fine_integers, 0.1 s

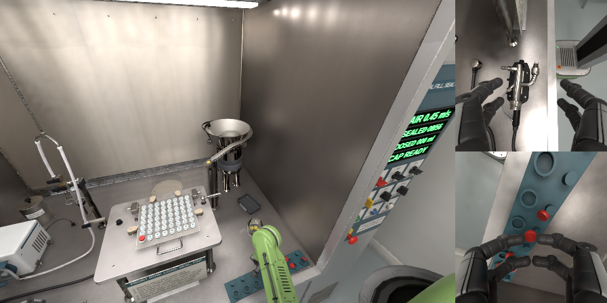R 434 -328 41, 10 -19 -98, 88 47 0, 14, tips 18 -16 131, 18 15 130, -18 9 128, -18 -8 128. L 466 412 155, -1 -50 -87, -100 1 0, 94, tips 19 55 146, 18 -55 147, -18 -55 146, -18 55 146. Base. Head -21 31. Camera 119 -32 843, 80 -31 -52, -36 -93 0
43357,-32811,4054,15153,25345,-1599,1419,1832,-1564,13078,1842,1455,13044,-1842,859,12787,-1842,-843,12795,46571,41154,15492,19182,-19298,5109,9386,1871,5508,14625,1842,-5478,14673,-1842,-5547,14635,-1842,5501,14627,0,0,0,-3672,5403

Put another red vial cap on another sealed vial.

41190,-31352,7230,15137,25284,-1461,0,1833,-1201,12899,1842,864,12823,-1842,823,12765,-1842,-796,12758,46468,41169,15535,19180,-19297,5121,9426,1876,5523,14623,1842,-5468,14681,-1842,-5609,14663,-1842,5545,14618,-5,-1,1,-3653,5411
